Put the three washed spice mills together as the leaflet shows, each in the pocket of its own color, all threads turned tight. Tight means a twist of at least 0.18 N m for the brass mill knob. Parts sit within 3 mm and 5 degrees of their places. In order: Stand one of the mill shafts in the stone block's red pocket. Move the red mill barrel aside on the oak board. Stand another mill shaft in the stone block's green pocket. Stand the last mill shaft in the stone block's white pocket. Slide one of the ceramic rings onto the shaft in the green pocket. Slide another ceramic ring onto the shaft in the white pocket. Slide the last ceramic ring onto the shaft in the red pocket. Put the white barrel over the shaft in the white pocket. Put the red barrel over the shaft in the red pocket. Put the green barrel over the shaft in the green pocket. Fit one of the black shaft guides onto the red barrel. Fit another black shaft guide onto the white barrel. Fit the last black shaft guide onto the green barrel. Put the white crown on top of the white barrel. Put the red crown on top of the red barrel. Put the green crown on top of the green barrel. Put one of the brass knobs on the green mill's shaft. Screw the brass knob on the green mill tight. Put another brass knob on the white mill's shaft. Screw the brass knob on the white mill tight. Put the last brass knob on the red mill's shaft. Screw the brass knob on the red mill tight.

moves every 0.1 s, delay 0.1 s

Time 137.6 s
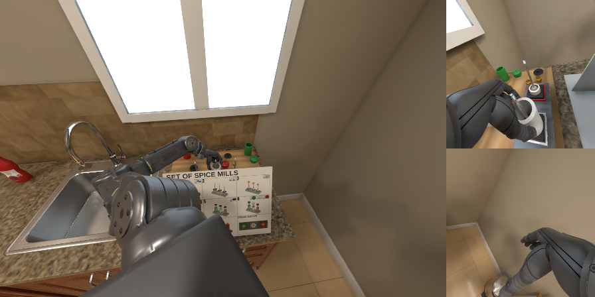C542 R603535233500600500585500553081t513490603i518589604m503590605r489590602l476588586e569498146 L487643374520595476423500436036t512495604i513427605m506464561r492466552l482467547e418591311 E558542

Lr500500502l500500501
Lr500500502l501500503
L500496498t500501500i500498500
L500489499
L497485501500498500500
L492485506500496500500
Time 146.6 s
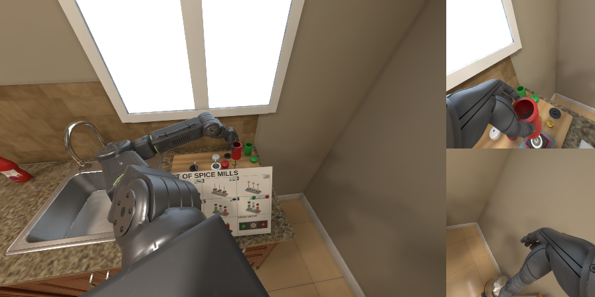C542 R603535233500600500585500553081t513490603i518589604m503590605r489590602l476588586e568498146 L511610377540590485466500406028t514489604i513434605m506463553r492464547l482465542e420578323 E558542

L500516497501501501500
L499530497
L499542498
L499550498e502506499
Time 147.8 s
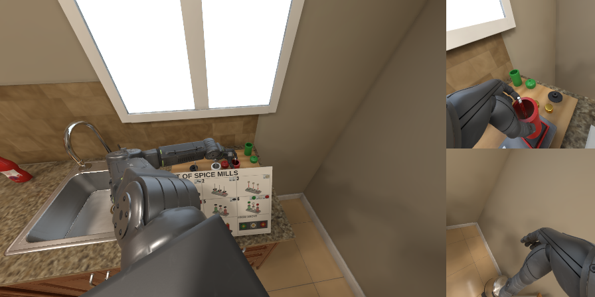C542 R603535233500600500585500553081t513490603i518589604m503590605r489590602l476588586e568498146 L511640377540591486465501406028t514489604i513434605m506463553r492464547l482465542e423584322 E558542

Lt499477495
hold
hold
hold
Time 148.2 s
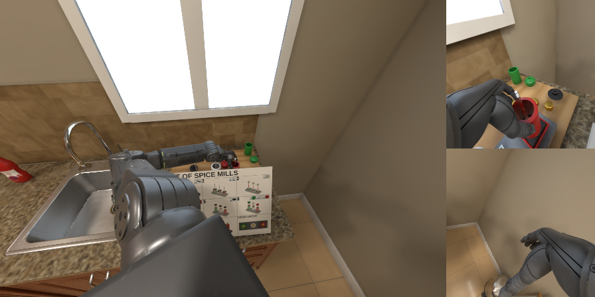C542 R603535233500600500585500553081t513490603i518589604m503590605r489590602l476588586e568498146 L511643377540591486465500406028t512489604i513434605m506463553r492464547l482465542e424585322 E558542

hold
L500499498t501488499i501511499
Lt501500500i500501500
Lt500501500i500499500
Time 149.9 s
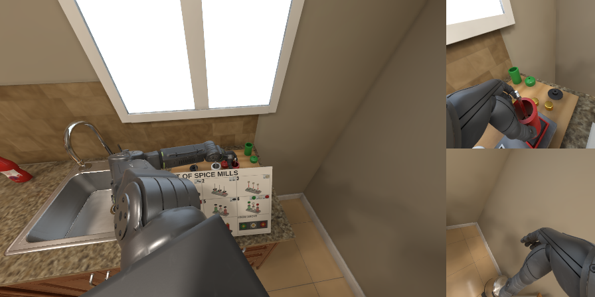C542 R603535233500600500585500553081t513490603i518589604m503590605r489590602l476588586e568498146 L511643377540591486465501406036t513494604i513428606m506463562r492466555l483467550e424585322 E558542

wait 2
L500490499t500502500i500498500
L500479499
L499463499e493485502
L499452500e492481503
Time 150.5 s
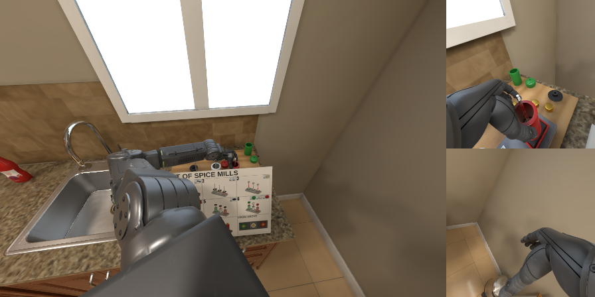C542 R603535233500600500585500553081t513490603i518589604m503590605r489590602l476588586e568498146 L511640377540591486465501406038t513496604i513426606m506463562r492466555l483467550e423584322 E558542

L502445504500498499500e495482505
L506445510500495499500e502485510
L513456523499489498500e512485519
L519469536499483497500e522481528
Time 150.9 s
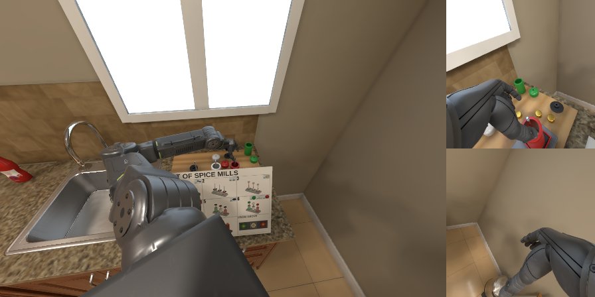C542 R603535233500600500585500553081t513490603i518589604m503590605r489590602l476588586e569498146 L512623379541590487468501405039t513496604i513426606m506463562r492466555l483467550e422579324 E558542

L524483546499478496500
L528490550499477496500
L523494548500478496500e539461536
L517494544501480497500e533486523
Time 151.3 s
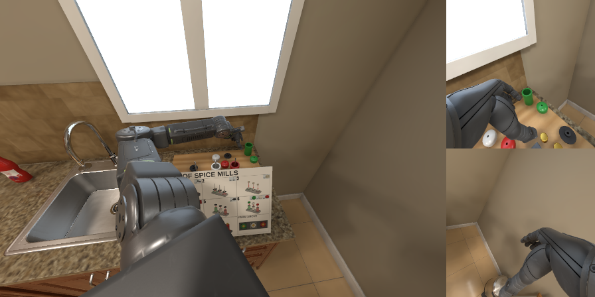C542 R603535233500600500585500553081t513490603i518589604m503590605r489590602l476588586e568498146 L521618393546588494489499401039t513496604i513426606m506463562r492466555l483467550e430571334 E558542

L512494537502482497500
L511495528501486498500
L511498519501490498500
L509499510
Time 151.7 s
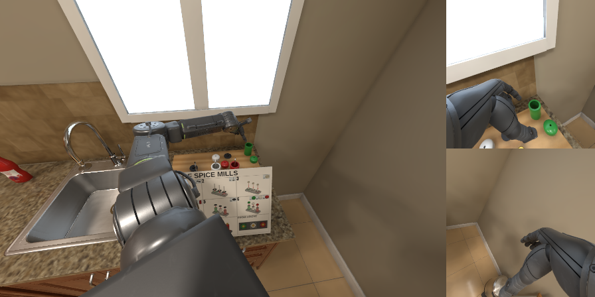C542 R603535233500600500585500553081t513490603i518589604m503590605r489590602l476588586e568498146 L525616406549587504508500400039t513496604i513426606m506463562r492466555l483467550e440571340 E558542

hold
hold
hold
hold
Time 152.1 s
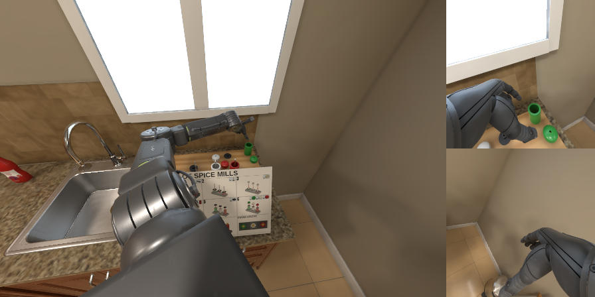C542 R603535233500600500585500553081t513490603i518589604m503590605r489590602l476588586e568498146 L526616408550587506512500401039t513496604i513426606m506463562r492466555l483467550e443576340 E558542

hold
hold
Le501497502
Le499486504
Le500476507
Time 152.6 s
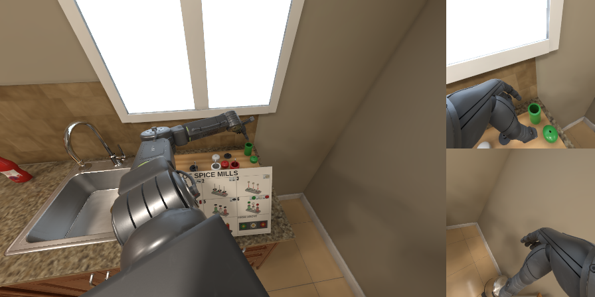C542 R603535233500600500585500553081t513490603i518589604m503590605r489590602l476588586e568498146 L527616408550587506512500401039t513496604i513426606m506463562r492466555l483467550e444576340 E558542

Le499471507
Le501473507
Le501478505
Le502483504
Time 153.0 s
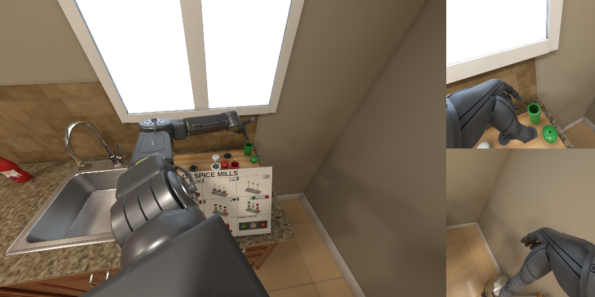C542 R603535233500600500585500553081t513490603i518589604m503590605r489590602l476588586e568498146 L527616408550587506511501401039t513496604i513426606m506463562r492466555l483467550e443568342 E558542

Le503484504
hold
Le503490503
Le503491503
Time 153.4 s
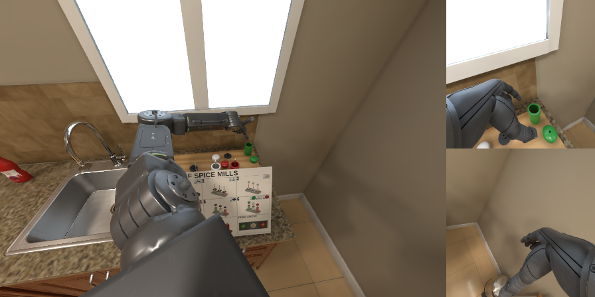C542 R603535233500600500585500553081t513490603i518589604m503590605r489590602l476588586e568498146 L527616408550586506512500401039t513496604i513426606m506463562r492466555l483467550e444562343 E558542

hold
hold
hold
hold
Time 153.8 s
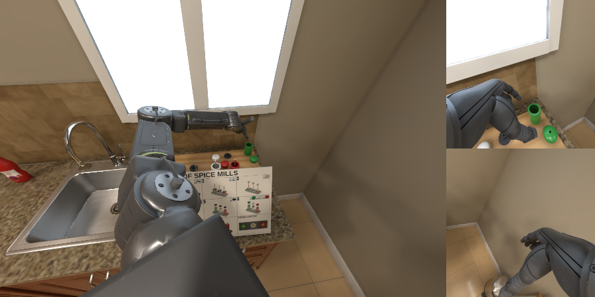C542 R603535233500600500585500553081t513490603i518589604m503590605r489590602l476588586e568498146 L526616408550587506512500401039t513496604i513426606m506463562r492466555l483467550e444560344 E558542

hold
L502505502500498500500
L504512507500496500500
L509524515500492499500e523513506
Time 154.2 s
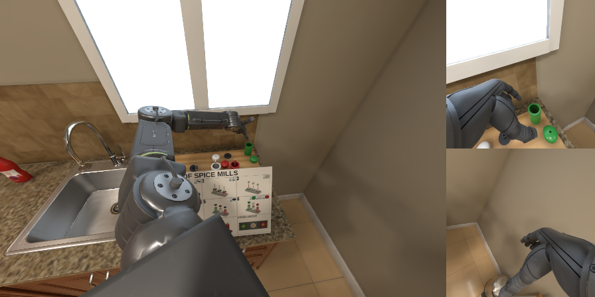C542 R603535233500600500585500553081t513490603i518589604m503590605r489590602l476588586e568498146 L527617408550587506513500401039t513496604i513426606m506463562r492466555l483467550e445560344 E558542

L512534523500489498500
L516543530501486497500
L518548534501484498500
L518549534502484498500
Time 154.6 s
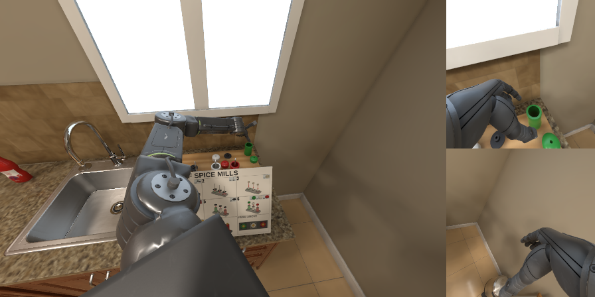C542 R603535233500600500585500553081t513490603i518589604m503590605r489590602l476588586e568498146 L531628416551585512524499403039t513496604i513426606m506463562r492466555l483467550e454566346 E558542

L517546530502485498500
L513536523502488498500
L509525515501490499500
L504514508
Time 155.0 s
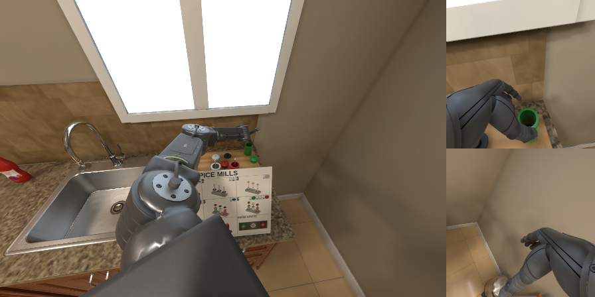C542 R603535233500600500585500553081t513490603i518589604m503590605r489590602l476588586e568498146 L536642426550584520538500408039t513496604i513426606m506463562r492466555l483467550e471577345 E558542

hold
hold
hold
hold
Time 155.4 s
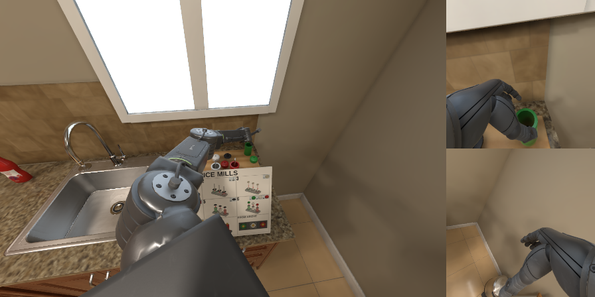C542 R603535233500600500585500553081t513490603i518589604m503590605r489590602l476588586e568498146 L536645428549584522542500409039t513496604i513426606m506463562r492466555l483467550e478580344 E558542

hold
L499508498
L498517497501500499500
L498524497
L498524498
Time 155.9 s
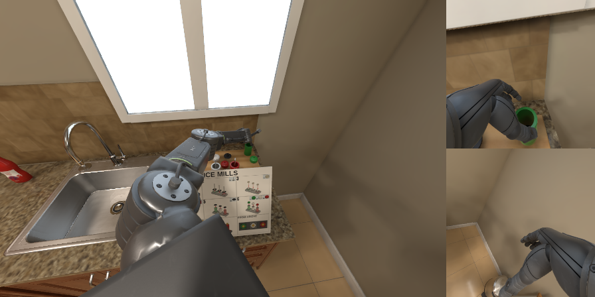C542 R603535233500600500585500553081t513490603i518589604m503590605r489590602l476588586e568498146 L537647428549584523542500409039t513496604i513426606m506463562r492466555l483467550e479581344 E558542

L499517498
hold
hold
hold
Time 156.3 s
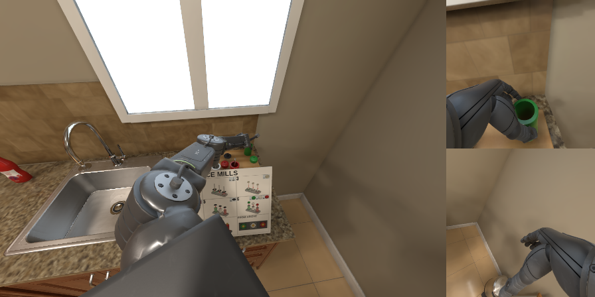C542 R603535233500600500585500553081t513490603i518589604m503590605r489590602l476588586e568498146 L536653428550584523542500409039t513496604i513426606m506463562r492466555l483467550e483585341 E558542

hold
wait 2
Lt500494500i500504500
hold
Li500504500
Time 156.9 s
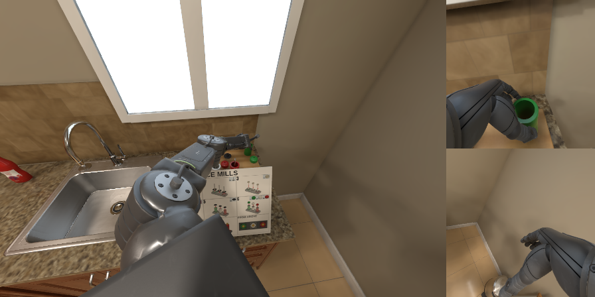C542 R603535233500600500585500553081t513490603i518589604m503590605r489590602l476588586e568498146 L536654428550584523542500409038t513495604i513426606m506463562r492466555l483467550e483585341 E558542

Lt500496500i500504500
Lt500496500i500505500
Lt500496500
hold
Lt501488499i501512499m500500498r500500498l500500499
Lt501480497i501519497m500500497l500500498
Lt502479496i502521496r500500497
Lt502477495i502522495m500500497l500500498
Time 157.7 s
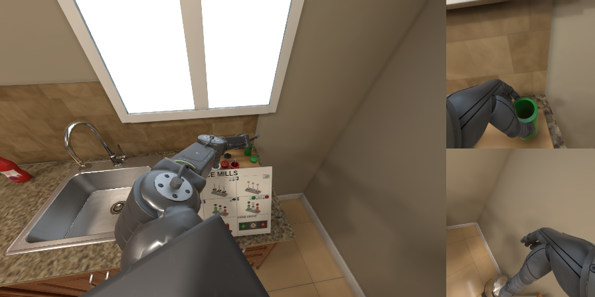C542 R603535233500600500585500553081t513490603i518589604m503590605r489590602l476588586e568498146 L536654428550584523542500409028t513488604i513433606m506463561r492466554l482467549e483585341 E558542

Lr500500498l500500498
Lm500500497r500500498
Lt501478495r500500498l500500498
hold
Lm500500498r500500498l500499498
L499497498
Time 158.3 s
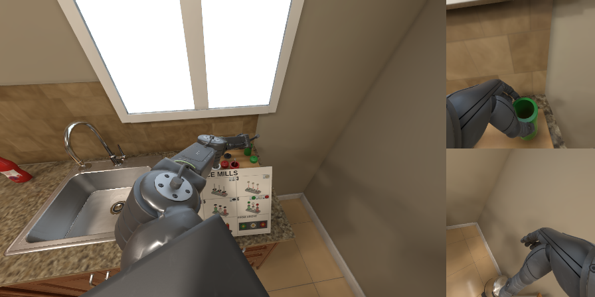C542 R603535233500600500585500553081t513490603i518589604m503590605r489590602l476588586e568498146 L536654428550584523542500409027t513488604i513433605m506463556r492466550l482467545e483585341 E558542

L499490498
L498483497500501500500m500500498r500499498l500499499
L492478493500503500500
L482477487500507500500
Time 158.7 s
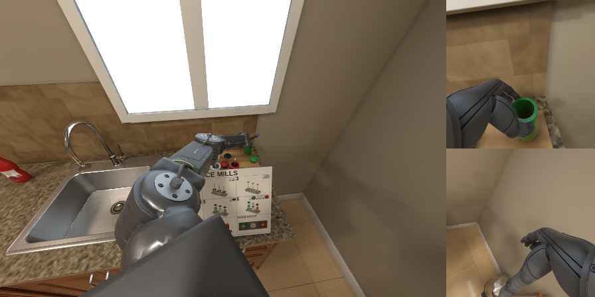C542 R603535233500600500585500553081t513490603i518589604m503590605r489590602l476588586e568498146 L536651428550584523542500409027t512488604i513433605m506463554r492465548l482465544e481584342 E558542

L469475478500512500500
L459473470500516500500m500499499r499499499l500500499e427464506
L452470464500519500500
L448470460499521500500
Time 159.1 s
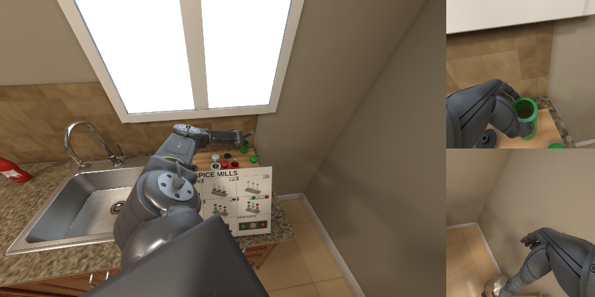C542 R603535233500600500585500553081t513490603i518589604m503590605r489590602l476588586e568498146 L527643421552584517530501405027t512488604i513433605m506462553r492465547l482465543e464577345 E558542

L446469458499521500500
L446469458499522500500
L447468458499522500500
L447468459499522500500
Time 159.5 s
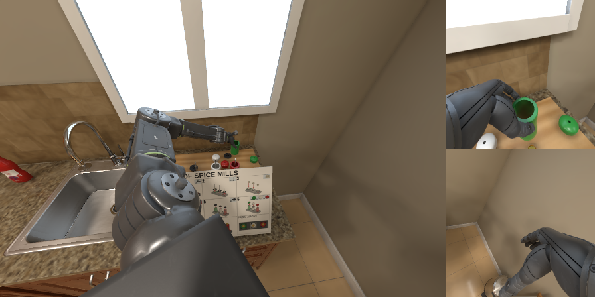C542 R603535233500600500585500553081t513490603i518589604m503590605r489590602l476588586e568498146 L511634409554584505508501400028t512488604i513433605m506462552r491464547l481465542e442561342 E558542

L446468459499522500500
L446469459499522500500
L446469459500522499500
L447469458500522499500
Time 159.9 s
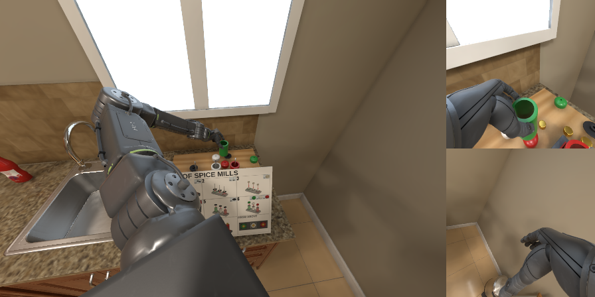C542 R603535233500600500585500553081t513490603i518589604m503590605r489590602l476588586e568498146 L494624396554584492485500401028t512488604i513433605m506462552r491464547l481465542e428544334 E558542

L447468458499522500500
L447468459499522500500
L448468460499522500500
L450470462499521500500
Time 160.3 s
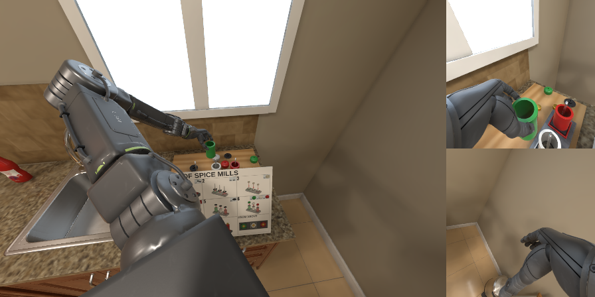C542 R603535233500600500585500553081t513490603i518589604m503590605r489590602l476588586e569498146 L478614384551584480463501407028t512488604i513433605m506462552r491464547l481465542e422529325 E558542

L456476466499518500500
L463484472499515500500
L474497480499511500500
L484507488
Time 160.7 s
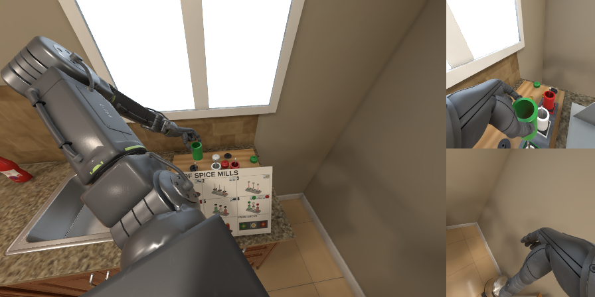C542 R603535233500600500585500553081t513490603i518589604m503590605r489590602l476588586e569498147 L464607373546584471446500416028t512488604i513433605m506462552r491464547l481465542e421519318 E558542

L493509494
hold
L499502498500501500500
hold
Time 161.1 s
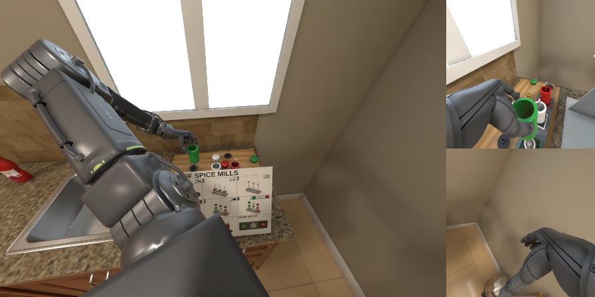C542 R603535233500600500585500553081t513490603i518589604m503590605r489590602l476588586e569498146 L462610371545584468443500418028t512488604i513433605m506462552r491464547l481465542e420520318 E558542

hold
hold
L500507499
L500516499
